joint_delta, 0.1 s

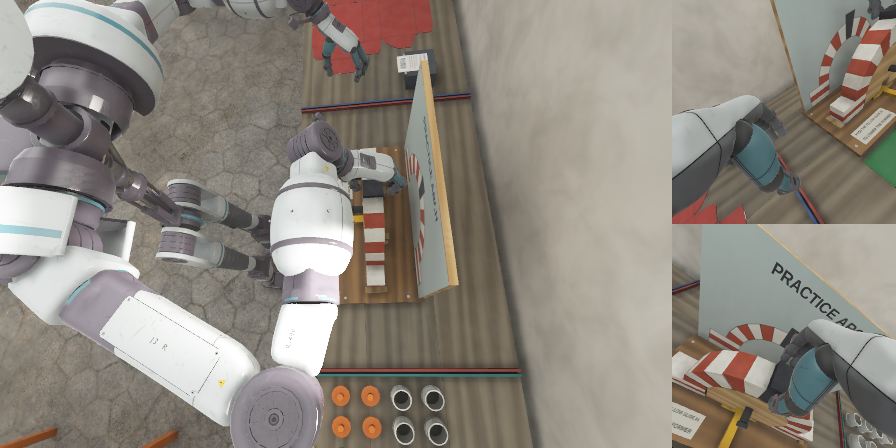R joints 96 34 -96 124 47 -88 93, 577 2 289, 0 -3 -100, 100 -1 0, 65, tips 22 13 153, 30 98 155, 6 100 155. L joints -11 67 16 117 78 -58 3, 503 449 214, -6 -19 -98, -95 30 0, 74, tips 22 -10 153, 30 -105 155, 5 -105 154. Torso joints 562. Base. Camera 557 -330 1024, -10 30 -95, 99 -2 -11

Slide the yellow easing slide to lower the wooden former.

R515502517517525481501510t500496500i500506500m500505500 L499500500500500500499501t500500500i500501500m500500500 B500500500
